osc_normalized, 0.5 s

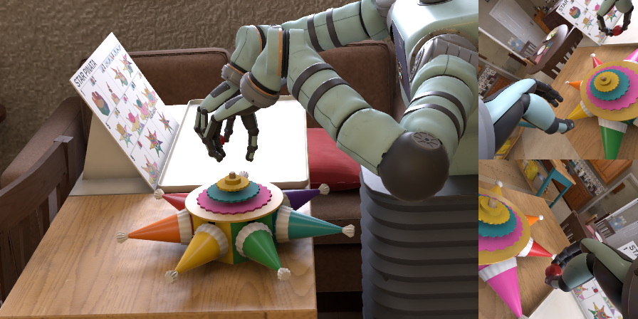R 471 18 151, 0 0 -100, 93 37 0, 18, tips 12 22 104, 17 53 105, 3 52 105. L 413 281 223, 0 0 -100, -97 25 0, 36, tips 13 -15 105, 18 -64 105, 3 -64 105. Base. Camera 296 1504 716, 8 -92 -38, -100 -6 -7

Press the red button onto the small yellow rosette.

[-0.175, 0.695, 0.111, -0.009, 0.000, 0.412, 0.92, 0.000, 0.000, 0.000, 0.000, 0.000, 0.000, 0.000, 0.000, 0.000, 0.000, 0.002, 0.000, 0.000, 0.000, 0.000, 0.10, 0.000, 0.000, 0.000, 0.000, 0.000, 0.000, 0.000, 0.000, 0.000, 0.000, 0.000, 0.000]
